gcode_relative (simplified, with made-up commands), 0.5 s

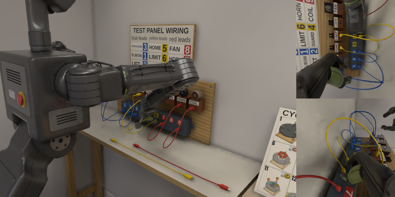R 566 9 67, 74 -4 -67, 4 100 -1, 3, tips 15 34 124, 16 59 125, 7 44 67, -10 40 59, -21 39 54. L 458 198 196, 37 60 -71, -86 50 -2, 16, tips 16 -25 124, 15 -69 126, 6 -44 74, -10 -40 66, -22 -40 59. Base. Camera -296 -762 509, 70 66 -27, 69 -73 1

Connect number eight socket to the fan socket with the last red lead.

T1 G91 G1 X1.4 Y-2.0 Z1.6 A0.2 B3.2 C2.4 S0.0
T1 M100 (thumb) 3.7 22.4 -15.7
T1 M100 (index) 5.3 -21.8 -16.5
T1 M100 (middle) 0.1 0.6 -2.4
T1 M100 (ring) 0.1 0.8 -0.9
T1 M100 (little) -0.5 1.1 -1.0
